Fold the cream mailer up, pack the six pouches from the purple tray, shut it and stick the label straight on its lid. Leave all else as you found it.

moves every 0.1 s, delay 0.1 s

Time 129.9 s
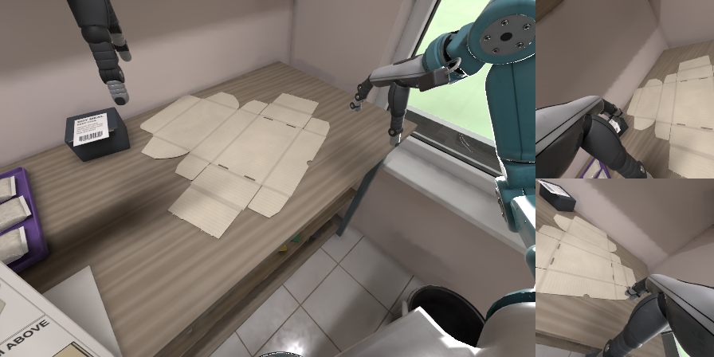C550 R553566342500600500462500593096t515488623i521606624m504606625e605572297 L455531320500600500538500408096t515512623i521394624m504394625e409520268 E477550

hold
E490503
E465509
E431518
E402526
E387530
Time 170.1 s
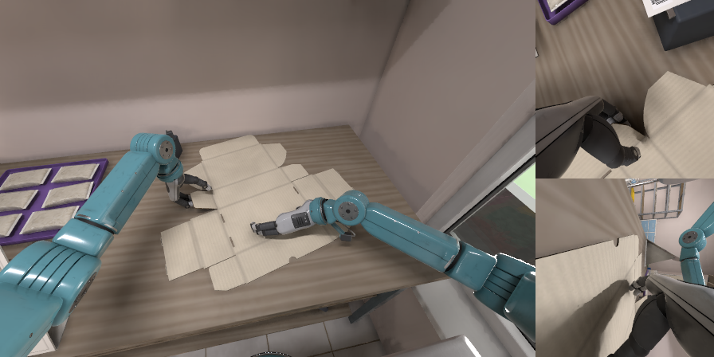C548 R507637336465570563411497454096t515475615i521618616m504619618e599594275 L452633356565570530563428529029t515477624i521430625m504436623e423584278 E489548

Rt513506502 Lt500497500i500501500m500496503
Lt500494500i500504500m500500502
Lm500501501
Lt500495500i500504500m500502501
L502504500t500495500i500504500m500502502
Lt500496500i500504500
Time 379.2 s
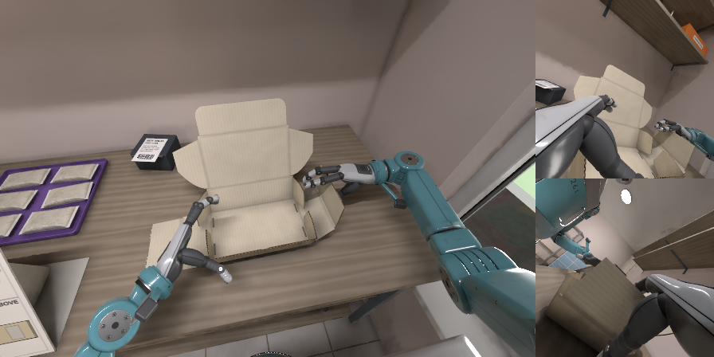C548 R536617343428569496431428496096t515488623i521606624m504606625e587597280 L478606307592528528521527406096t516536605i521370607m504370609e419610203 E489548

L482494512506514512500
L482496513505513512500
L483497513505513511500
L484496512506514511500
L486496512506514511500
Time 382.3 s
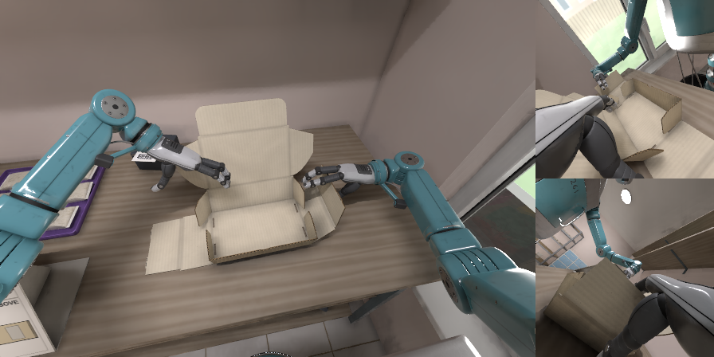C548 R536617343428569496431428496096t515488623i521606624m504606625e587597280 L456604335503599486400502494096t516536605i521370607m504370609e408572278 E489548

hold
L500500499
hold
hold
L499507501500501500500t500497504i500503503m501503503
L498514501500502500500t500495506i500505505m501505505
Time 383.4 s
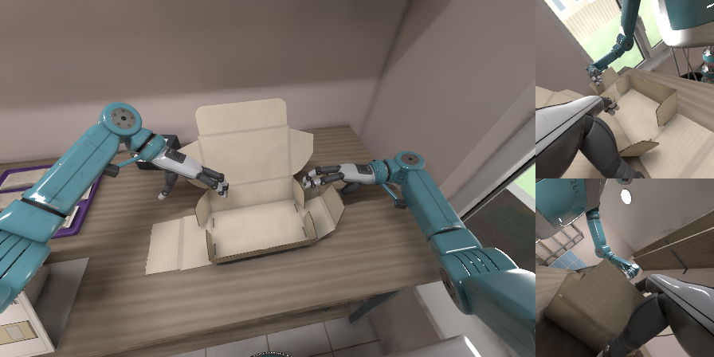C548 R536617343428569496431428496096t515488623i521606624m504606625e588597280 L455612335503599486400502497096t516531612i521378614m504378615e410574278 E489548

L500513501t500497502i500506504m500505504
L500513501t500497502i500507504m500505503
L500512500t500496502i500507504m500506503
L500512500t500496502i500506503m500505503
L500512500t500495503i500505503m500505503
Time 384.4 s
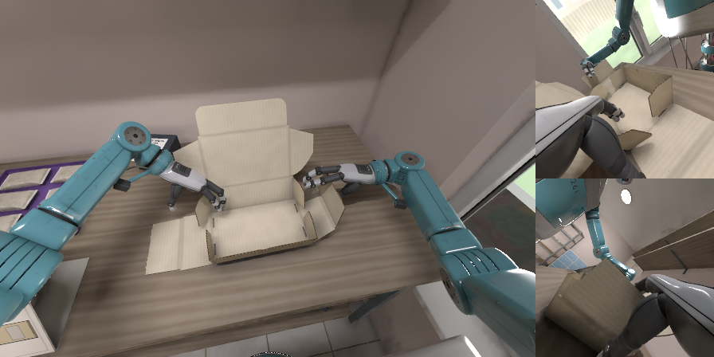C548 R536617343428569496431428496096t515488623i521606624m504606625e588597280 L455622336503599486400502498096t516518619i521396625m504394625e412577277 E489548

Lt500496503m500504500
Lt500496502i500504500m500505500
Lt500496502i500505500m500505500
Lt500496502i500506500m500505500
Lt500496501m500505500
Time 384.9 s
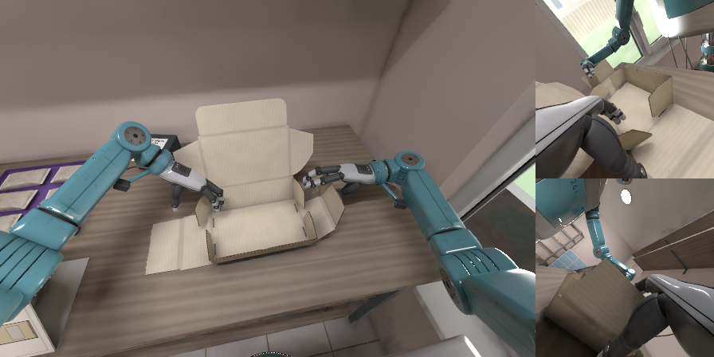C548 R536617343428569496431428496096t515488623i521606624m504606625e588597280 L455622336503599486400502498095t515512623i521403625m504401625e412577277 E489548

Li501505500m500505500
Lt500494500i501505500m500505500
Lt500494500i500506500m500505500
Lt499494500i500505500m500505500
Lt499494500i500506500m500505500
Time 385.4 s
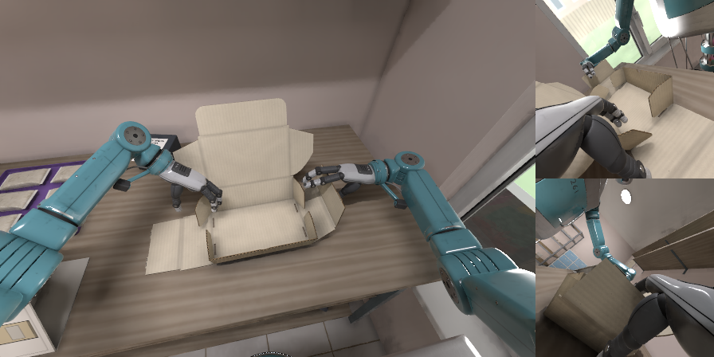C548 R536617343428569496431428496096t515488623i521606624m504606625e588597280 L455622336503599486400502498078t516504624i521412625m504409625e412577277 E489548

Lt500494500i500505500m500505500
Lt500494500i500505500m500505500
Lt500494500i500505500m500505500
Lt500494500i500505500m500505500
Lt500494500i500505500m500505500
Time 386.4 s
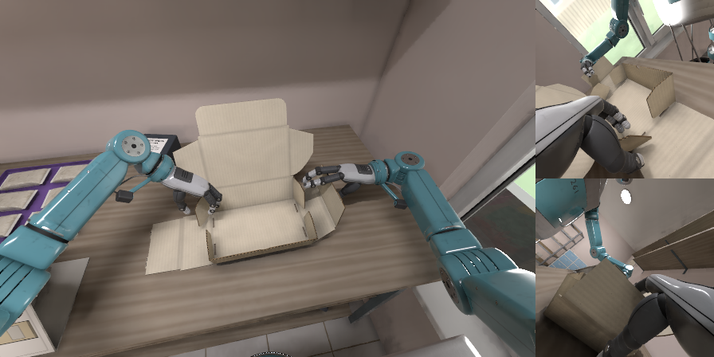C548 R536617343428569496431428496096t515488623i521606624m504606625e588597280 L457623333500600498400500492045t515487624i521428625m505425625e407582271 E489548

L510506490515490502500t500495500i500505500m500505500
L508507492513492501500t500495500i500505500m500505500
L507508494511495501500t500495500i500505500m500505500
L504506496507497500500t500495500i500505500m500505500
Lt500495500i500505500m499505500
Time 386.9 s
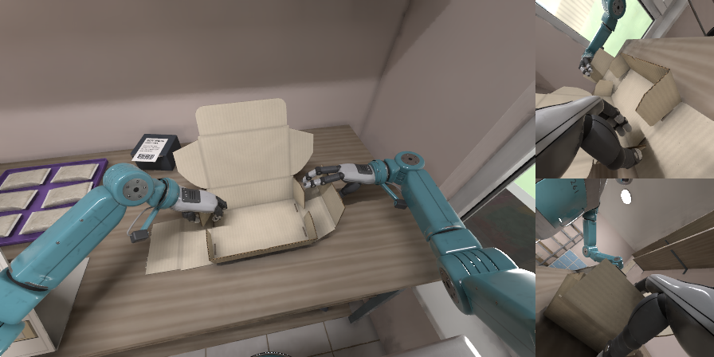C548 R536617343428569496431428496096t515488623i521606624m504606625e588597280 L461626330495598522403500478032t515480624i521435625m505432625e401590258 E489548

Lt500495500i500505500m499505500
Lt500495500i500505500m500505500
Lt500495500i500505500m500505500
Lt500495500i500505500m500506500
Lt500495500i500506500m500506500
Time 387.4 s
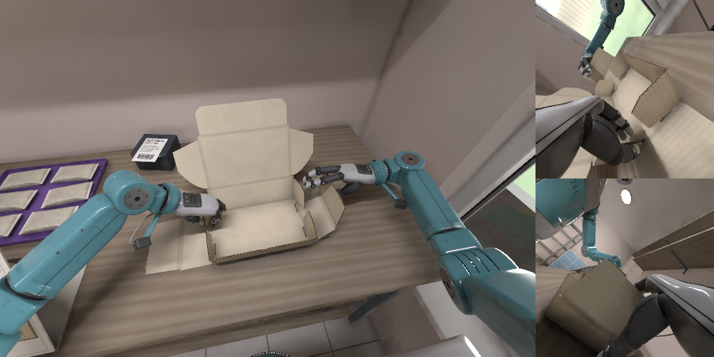C548 R536617343428569496431428496096t515488623i521606624m504606625e588597280 L462627329495597526403501476016t515473624i521443626m504440626e400591256 E489548

Lt500495500m500506500
Lt500495500m500506500
Lt500495500
Lt500495500
Lt500492498i499506498m500503498
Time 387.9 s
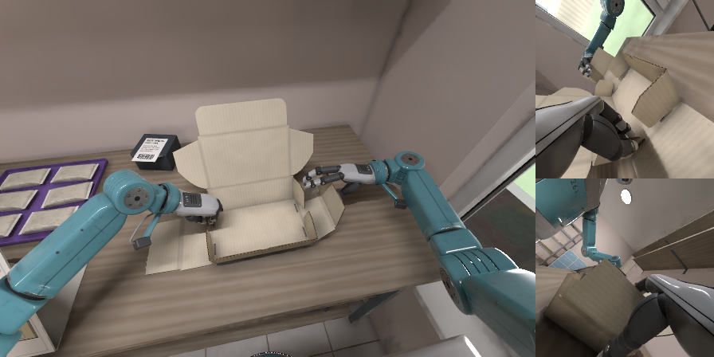C548 R536617343428569496431428496096t515488623i521606624m504606625e588597280 L462627329495597526403501476002t516466625i521449626m504448626e400591256 E489548

L501503498503500501500t502479491i498515493m501508495
L501505496505500502500t504467483i498523488m501513492
L501506495506500501500t505464480i497524486m501514491
L501507495507500501500
L501507495507500502500m498514493
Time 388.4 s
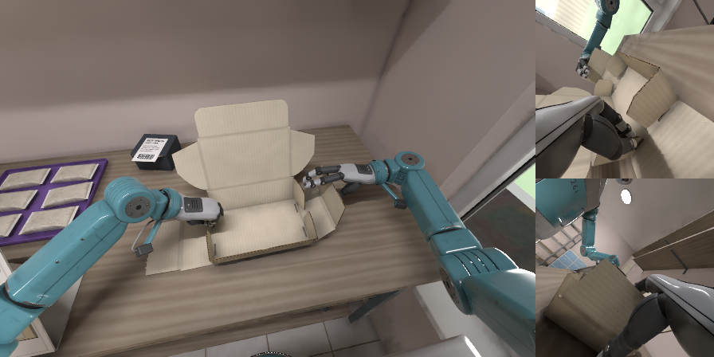C548 R536617343428569496431428496096t515488623i521606624m504606625e588597280 L462628328494595531403501476000t515463624i521452625m507450625e400592254 E489548

L500508495507500502500i497524487
L500508496507500501500
L500507496506500501500e496503490
L500505498504500501500e497501495
L500503499
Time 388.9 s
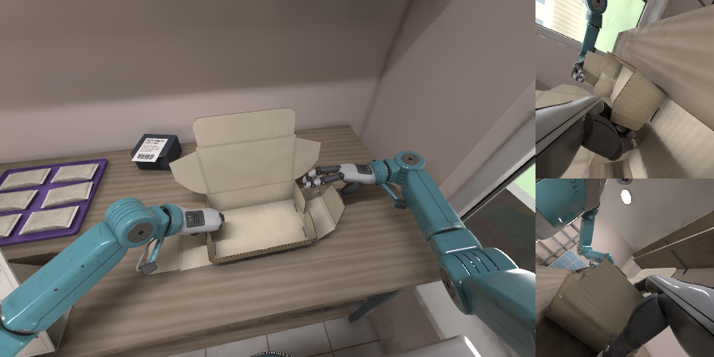C548 R536617343428569496431428496096t515488623i521606624m504606625e588597280 L463631326492590544403502477000t515463624i521452625m505450625e398595247 E489548

hold
hold
hold
L500503499504499501500
L500504498509499502500
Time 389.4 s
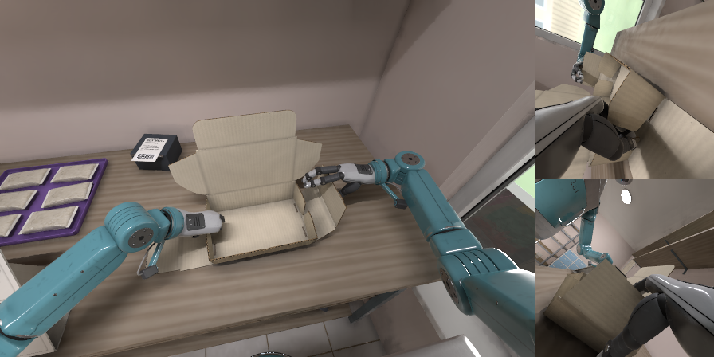C548 R536617343428569496431428496096t515488623i521606624m504606625e588597280 L463632326491589545403502477000t515463624i521452625m505450625e397595247 E489548

L499505497511500503500
L500505497510500503500t506464480i497524486m500513492
L500503498506500502500
L500501500
hold
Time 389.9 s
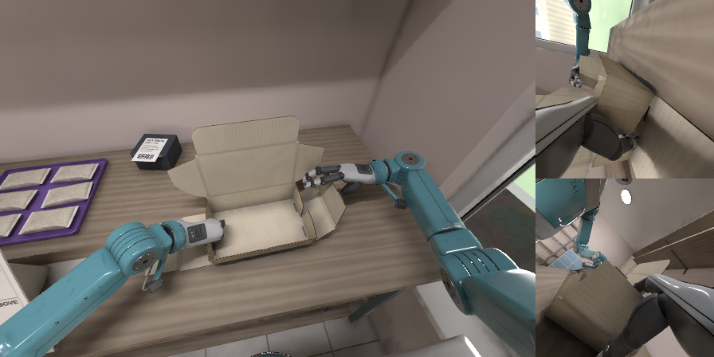C548 R536617343428569496431428496096t515488623i521606624m504606625e588597280 L463633325488580559403502477000t515463624i521452625m504450625e397597240 E489548

hold
hold
L500502500504500501500
L500503499509500502500
L500503499511500502500
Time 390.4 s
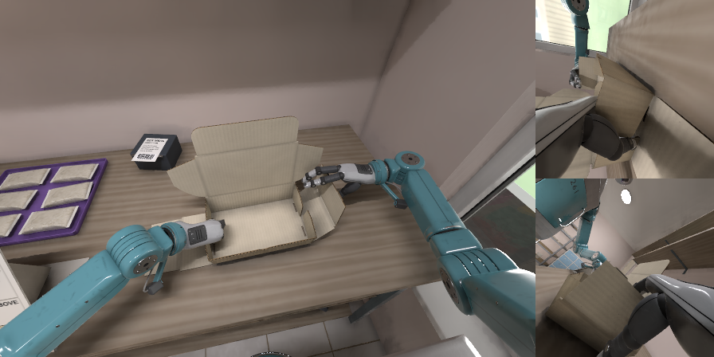C548 R536617343428569496431428496096t515488623i521606624m504606625e588597280 L463633325487577562403503477000t515463624i521452625m504450625e398598239 E489548

L500504499510500502500
L500505499507500502500
hold
hold
R500500500 L498505501496500499500
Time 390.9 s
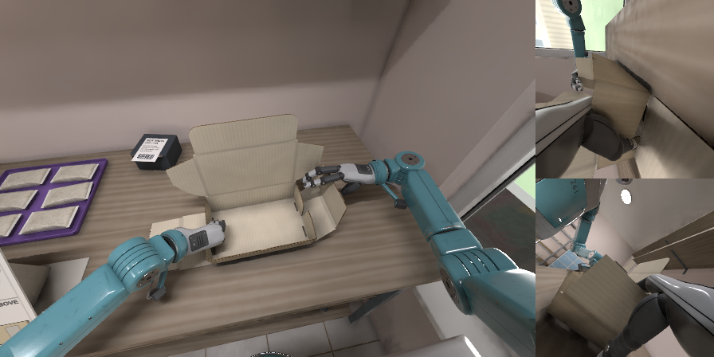C548 R536617343428569496431428496096t515488623i521606624m504606625e587597280 L463633325486571569403503477000t515463624i521452625m504450625e398600235 E489548

L498504501489500498500
L499502502487500497500t507463480i497523487m501512493
L499501502487500497500
L499502501491500498500
hold
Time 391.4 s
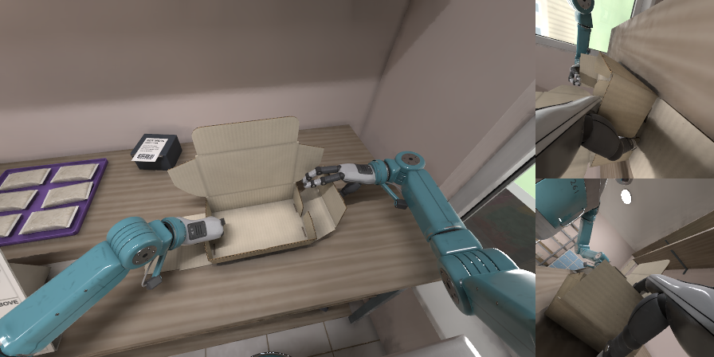C548 R536617343428569496431428496096t515488623i521606624m504606625e588597280 L463633326489584554403502477000t515463624i521452625m504451625e397596243 E489548

hold
R493501499 L499499500
R486502499500500501500 L499497500
R483502498500500502500 L500497500
R485501498500500503500
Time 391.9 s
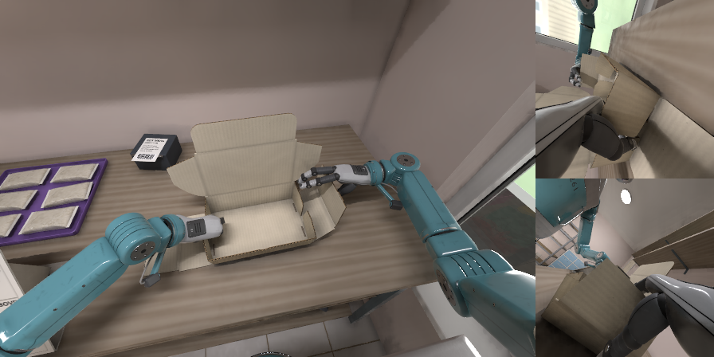C548 R533617342428569496431428496096t515488623i521606624m504606625e586598279 L463633325489584553403502477000t515463624i521452625m504451624e397596244 E489548

R489495498499500506500
R494490498499500510500 L500500500
R495487498499500513500
R495487498499500514500 L500501500
R493489498499500515500 L500504500
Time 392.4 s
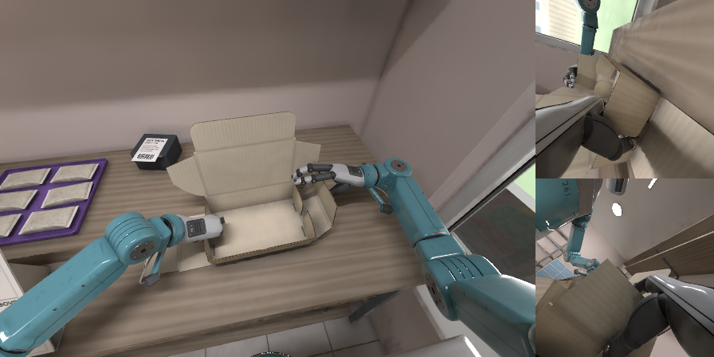C548 R527613341417556495444417497096t515487623i521606624m504606625e582601279 L463632325489584552403502477000t515463624i521452625m504451624e397596244 E489548

R491491497499500515500e490504498 L500507500
R488493496499500514500 L500507500t507463480i497524486m501511494
R487495497499500512500
R491497498499500508500 L499504500
Rt501503501 Lm497512493
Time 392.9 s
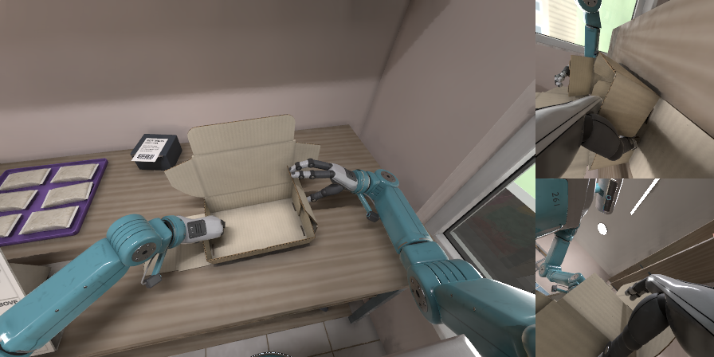C548 R522608340406534495466406498096t515485622i521606624m504606625e576603278 L463633326489584553403502477000t516463624i521452625m508451624e397596243 E489548

Rt501504502
Rt501505502
R498501500500500501500t501506502i500497501m500497500 Lt508463480m500511494
R499503501500499504500t501511503i500492502m500492500
R500506502499498507500t500515502i500489501m500488500 Lm501509495
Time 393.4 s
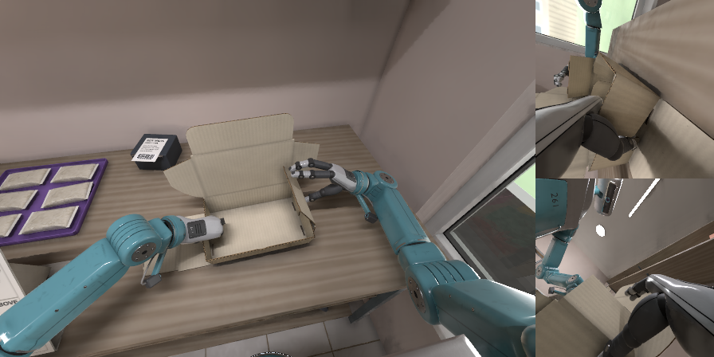C548 R522607340406533495467405498096t515486622i521605624m504606625e575603278 L463633326489584553403502477000t515463624i521452625m504451624e397596243 E489548

R502507502499499507500t500512501i500488500m500488500 Lm503507497
R502508501t501513500i500491499m500488500
R500508500500500500500t500512500i500490500m500488500 Lt507463480m502508496
R499508500501499496500t500513500i500489500m500488500 Lm501510495
R497508500501499490500t500512500i500495500m500495500
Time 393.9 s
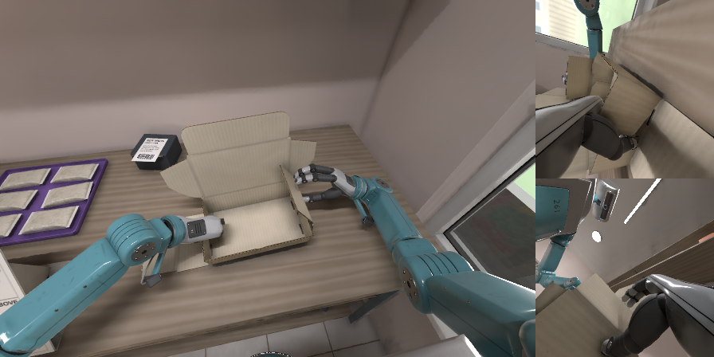C548 R523611340404526493474403498067t514504624i521586625m504585625e573602281 L463633326489584553403502476000t516463624i521451625m504451625e397596243 E489548

R495507500501500485500t501505500i500496500m500496500
R494507499501500483500t501505500i500498500 Lm498511493
R493505500501500483500t501506500i500496500m500497499
R493506500501500483500t502523497i500486498m500492498
R494507500502500483500t503531495i500481497m500490498 Lm501508496
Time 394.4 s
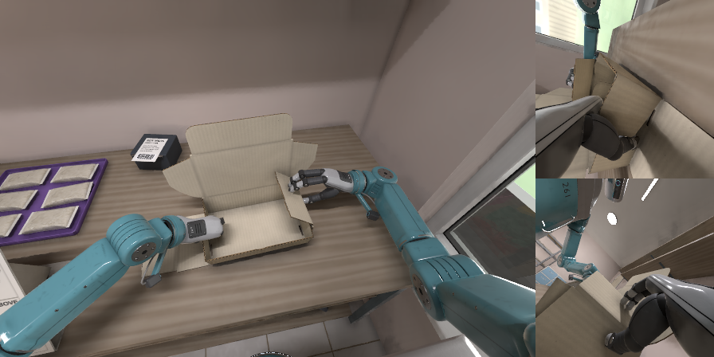C548 R521615340415552494448415496052t514512624i521580625m504579625e577602279 L463633326489584553403502477000t516463624i521452625m503452625e397596243 E489548

R495511500502500485500t502521497i500487498m500494499
R496513500501501486500t501512498i500491499m500493500
R497515500501500488500t500500501i500496500m500496501
R497516500501500490500t500492502i500499500m500499501 Lt506464480i497526485m503506496
R498516500t499491502i499500500
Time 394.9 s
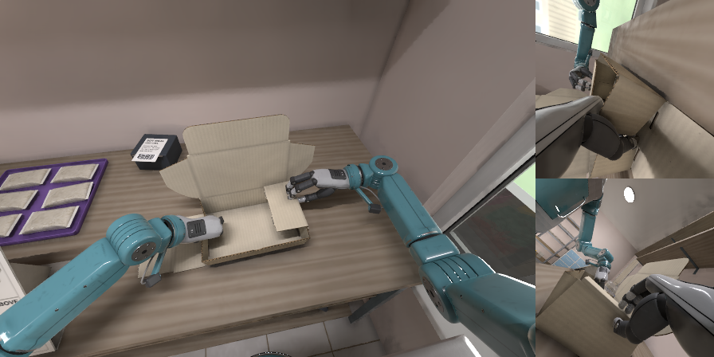C548 R520619341430571496429430494021t516534622i521569625m504570624e581601279 L462633326489584553403502476000t516463624i521451625m502452625e397596244 E489548

Rt499489502i500503501m500501501
R496515499498500496500t499487502i500508501m500506502 Lm500509495
Rt500488501i500509501m499507502
Ri500508500m499505502
Li497527485m502507497
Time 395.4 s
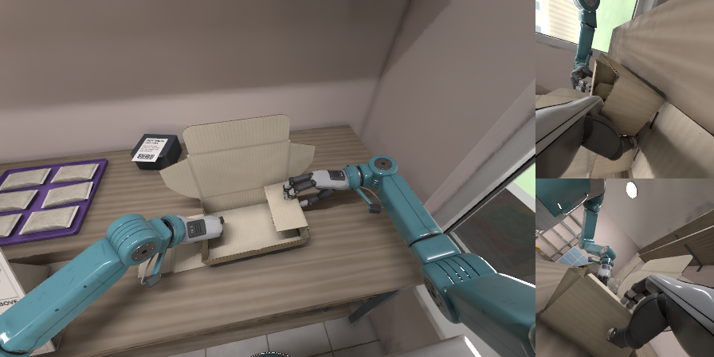C548 R520621340432573496427432494051t515516625i521582626m504583626e582601279 L463633326489584553403502476000t516462623i521451625m502452624e397596244 E489548

Lt504473488i498521489m502505497
R498505500i500498500m500495500 Lt501490497i499507497m501502499
R499502500i500497500m501494500 Lt500501500i501500500m500500499
R499500500i500496500m501492500 Lt500501500i500499500m499499500
R500499500i500495500 Lt501501500i500498500m499498500
R501500500m500492499 Lt501501500i500498500m499497500
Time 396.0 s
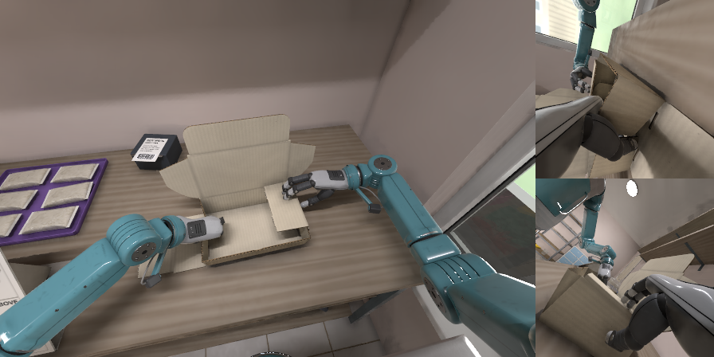C548 R520621340433574495427432495054t515514624i521582625m504584626e582601278 L463634325489584552403502476000t516465624i521449626m502451625e397596243 E489548

Ri499497500m500493499 L501498500t500505500i500493500m499493500
L501488499t499512500i500485500m500486500
Ri500498500m500493499 L501475498t499515500i500482500m501485500
L502462496t499517500i500482500m501483500
Rm501493498 L503455495499499498500t500517500i500483500m502482501
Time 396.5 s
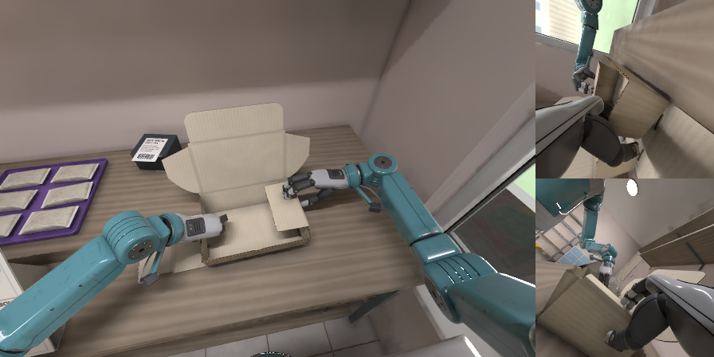C548 R520620340433574495426433495051t515514625i521579625m504581626e582601279 L463629325489584552403502477024t515475624i521435626m502437625e396595244 E489548

L502460495495498493500t500517500i500483500m502480501
L501471495492496489500t500518500i500483499m502480500
L500483496490495486500t500515501i500483500m501481500
L499491497489494485500t500518498i500483499m500482500
Rm500494499 L498496498489494485500t500518494i500483497m500482498
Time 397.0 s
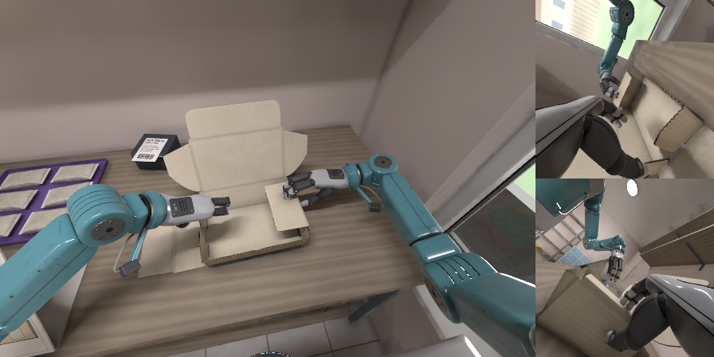C548 R520620340433574495426433495050t515514625i521579625m505579625e582601279 L464611322499590543405513471079t515502625i521407626m504408625e393591248 E489548

L499497497490494484500t500517492i500484493m500483494
L498497497490494484500t501518490i500483490m500485492
L498497497490494485500t499518487i500485489m500484489
Ri500499499 L499498497489494485500i500484488m500485489
Rm499494499 L499498497489495485500t500506493i500489491m500488491
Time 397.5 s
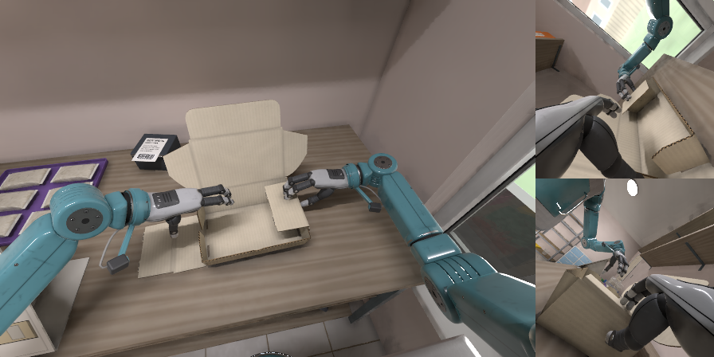C548 R520620340433574495426433495050t515514625i521579625m504579625e582601279 L464609319522594526416532456096t516530613i521381616m504381617e392592243 E489548

L498498497490495485500t500502497
L498498498490494485500
Rm500494499 L498499498490494485500
Ri500500501 L498500498490494485500
L497501498490494485500e506509489
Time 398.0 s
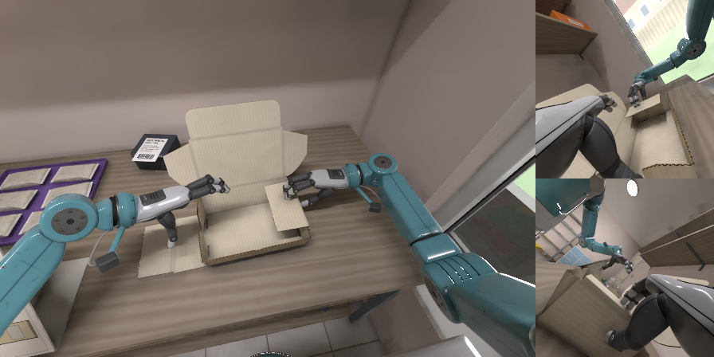C548 R520620340433574495426433494050t515514625i521578625m504579625e582601279 L464608317546588511432543440096t515536607i521370607m504370608e392594238 E489548

L497502499489494484500
L497503499489495484500
L497503499490495485500
L497503500490494485500
L497504500489494485500
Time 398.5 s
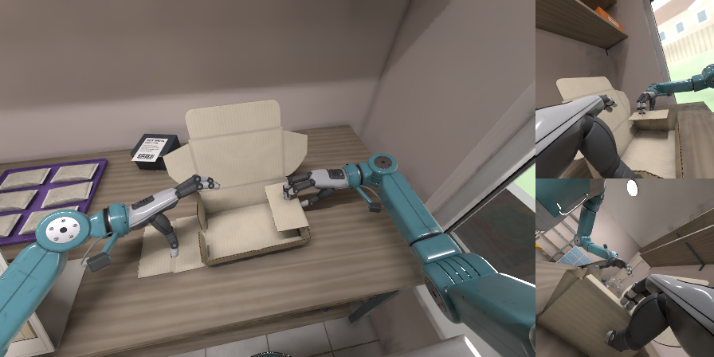C548 R520620340433574495426433494050t515514625i521579626m504579625e582601279 L463608316567574502451547427096t515536606i521370607m504369608e395598232 E489548

L497505500489494485500
L497505500490494485500
L496505501490494485500
Ri500501500 L497505501490495485500
L497506500490495485500
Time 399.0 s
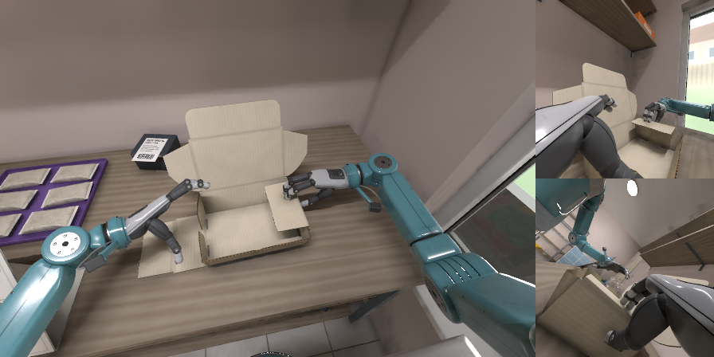C548 R520620340433574495426433494050t515514625i521579626m504579625e582601279 L462609316587550498474540412096t515536606i521370607m504369608e399602227 E489548

L497506500490494485500
L497505500489494485500
L498505500489494485500
L497505500490494485500
L498506499491495485500
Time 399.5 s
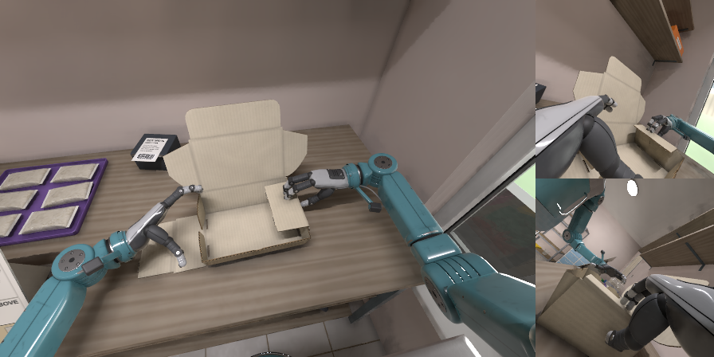C548 R520620340433574495426433494051t515514625i521580625m504579625e582601279 L461611316597524500494526404096t515536606i521370607m504369608e405606222 E489548

Rm501494499 L499504500494497491500
hold
hold
L500500500500500500500
L501501500
L504506504500500501500
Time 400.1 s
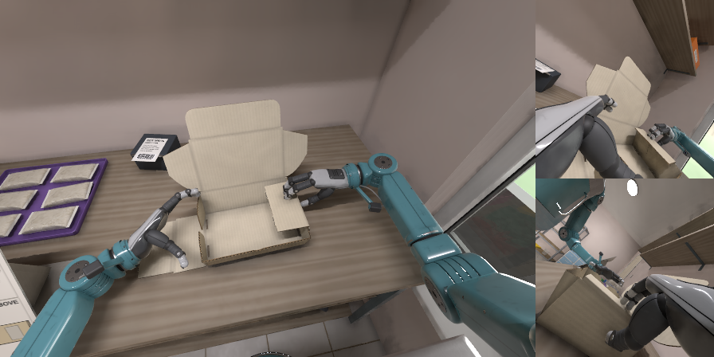C548 R520620340433574495426433495051t515514625i521580626m505579625e582601279 L460612316599510504502518402096t515536606i521370607m504369608e409608220 E489548

L507512508500500502500
Rm500494500 L506513506
L504512500
L503510495
Rm499494499 L503508492499499500500
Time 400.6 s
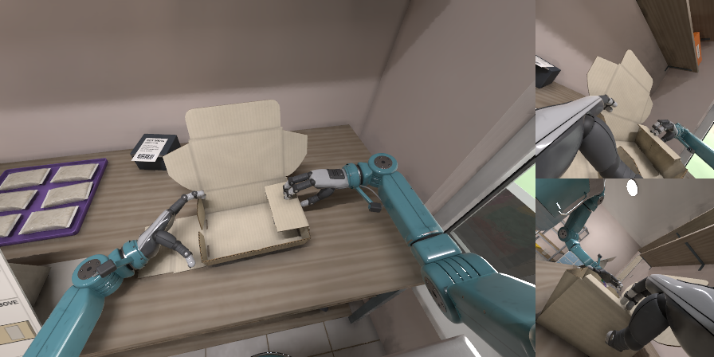C548 R520620340433574495426433495051t515514625i521580626m505579626e582601278 L463617318599512504502518402096t515536606i521370607m504369608e412609222 E489548

L504506491499498500500
L505506490500497501500
L505506491
L504506492500498500500
L502505496m499501500
